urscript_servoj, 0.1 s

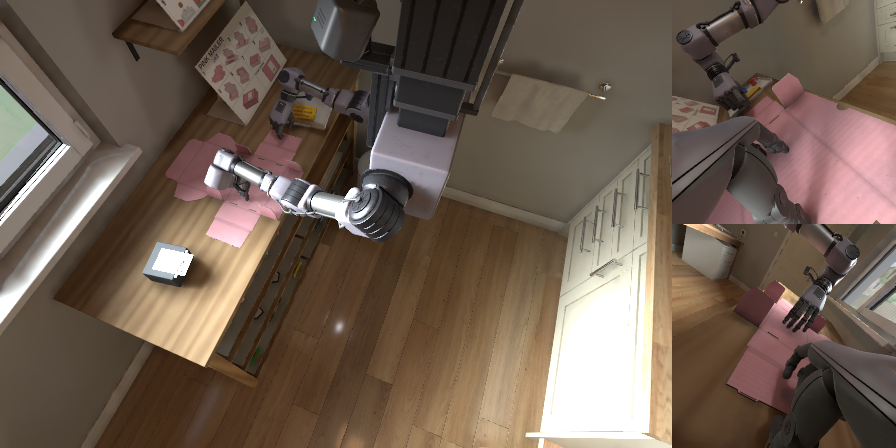R joints 31 17 64 58 -92 -83, 552 -295 17, 2 10 -99, 19 98 11, 30, tips 15 15 108, 24 77 110, 5 43 75, -11 40 66, -27 38 60. L joints 44 -18 44 25 -90 -89, 557 -7 17, -3 -1 -100, 20 98 -1, 83, tips 15 2 125, 24 -90 128, 5 -102 125, -16 -106 122, -40 -102 103. Torso joints 659. Base. Camera -33 661 1286, 17 -43 -88, -94 -33 -2
servoj([0.5462, 0.3032, 1.1187, 1.0114, -1.6121, -1.4526]) # right
rq_move(174) # right
set_thumb([0.015, 0.015, 0.108]) # right
set_index([0.024, 0.077, 0.110]) # right
set_middle([0.005, 0.043, 0.075]) # right
set_ring([-0.011, 0.040, 0.066]) # right
set_little([-0.027, 0.038, 0.060]) # right
servoj([0.7610, -0.3060, 0.7607, 0.4411, -1.5635, -1.5576]) # left
rq_move(36) # left
set_thumb([0.015, 0.002, 0.125]) # left
set_index([0.024, -0.090, 0.128]) # left
set_middle([0.005, -0.102, 0.125]) # left
set_ring([-0.016, -0.106, 0.122]) # left
set_little([-0.040, -0.102, 0.103]) # left
set_torso([0.659])
set_base([0.000, 0.000, 0.0000])

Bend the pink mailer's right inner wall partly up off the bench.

servoj([0.5486, 0.2882, 1.0858, 0.9965, -1.5904, -1.4739]) # right
rq_move(173) # right
set_thumb([0.015, 0.015, 0.109]) # right
set_index([0.024, 0.078, 0.109]) # right
set_middle([0.005, 0.044, 0.075]) # right
set_little([-0.027, 0.038, 0.059]) # right
servoj([0.7522, -0.3019, 0.7431, 0.4467, -1.5460, -1.5661]) # left
rq_move(34) # left
set_thumb([0.015, 0.001, 0.125]) # left
set_index([0.025, -0.098, 0.127]) # left
set_middle([0.005, -0.103, 0.126]) # left
set_ring([-0.016, -0.107, 0.122]) # left
set_little([-0.039, -0.103, 0.103]) # left
set_torso([0.658])
